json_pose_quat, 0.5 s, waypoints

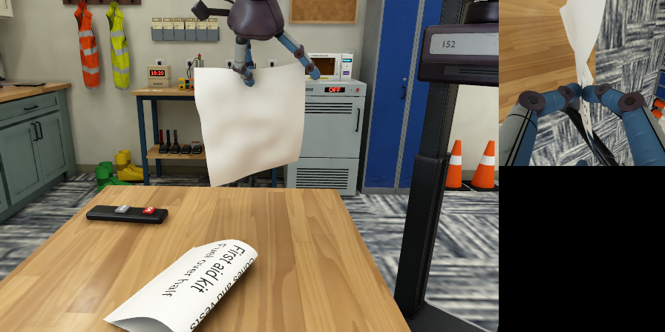R 674 -207 1207, -31 -37 -87, -91 -14 38, 69, tips 0 -9 147, 5 5 145, -96 55 128. Camera 1148 289 1260, -65 -69 -31, -73 68 1
{"arm": {"position": [0.674, -0.207, 1.207], "rotation": [0.251, 0.754, -0.607, -0.004], "gripper": 0.069, "thumb": [0.000, -0.009, 0.147], "index": [0.005, 0.005, 0.145], "middle": [-0.096, 0.055, 0.128]}}

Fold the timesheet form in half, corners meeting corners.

{"arm": {"position": [0.651, -0.227, 1.178], "rotation": [0.058, 0.772, -0.634, -0.001], "gripper": 0.054, "thumb": [0.000, -0.004, 0.145], "index": [0.004, 0.002, 0.144], "middle": [-0.096, 0.056, 0.128]}}
